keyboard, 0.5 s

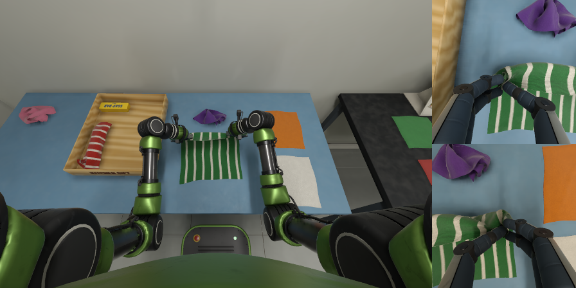R 99 746 476, 2 94 35, 100 -4 5, 0, tips 0 -5 142, 12 7 145, -12 7 145. L -159 746 453, 2 94 35, 100 -4 5, 0, tips 0 7 143, 12 -9 145, -12 -9 145. Base. Head 0 60. Camera 880, 0 87 49, 100 0 0

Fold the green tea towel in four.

R> d2 f2 s40 L> d2 f2 s43
